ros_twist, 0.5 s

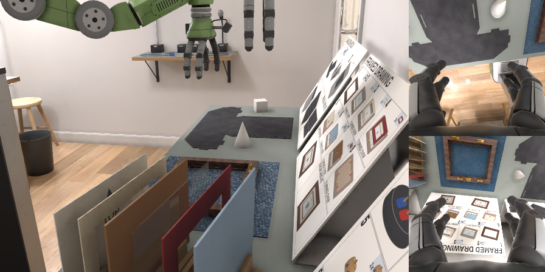R 620 73 311, 0 0 -100, -15 99 0, 113, tips 18 -64 147, 18 64 147, -18 64 147, -18 -64 147. L 413 390 195, -1 0 -100, -16 -99 0, 113, tips 18 64 147, 18 -64 147, -18 -64 147, -18 64 147. Base. Camera 725 -710 383, -26 91 -33, 96 26 -4

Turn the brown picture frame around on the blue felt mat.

right_twist: {linear: {x: -0.019, y: -0.141, z: -0.047}, angular: {x: 0.02, y: 0.00, z: 0.46}}
right_gripper: {position: 0.081}
right_thumb: {thumb_x: 0.000, thumb_y: 0.019, thumb_z: 0.000}
right_index: {index_x: 0.000, index_y: -0.035, index_z: 0.000}
right_middle: {middle_x: 0.000, middle_y: -0.035, middle_z: 0.000}
right_ring: {ring_x: 0.000, ring_y: 0.035, ring_z: 0.000}
left_twist: {linear: {x: 0.078, y: -0.129, z: -0.054}, angular: {x: 0.00, y: 0.00, z: -0.51}}
left_gripper: {position: 0.082}
left_thumb: {thumb_x: 0.000, thumb_y: -0.019, thumb_z: 0.000}
left_index: {index_x: 0.000, index_y: 0.034, index_z: 0.000}
left_middle: {middle_x: 0.000, middle_y: 0.034, middle_z: 0.000}
left_ring: {ring_x: 0.000, ring_y: -0.034, ring_z: 0.000}
cmd_vel: {linear: {x: 0.000, y: 0.000}, angular: {z: 0.000}}
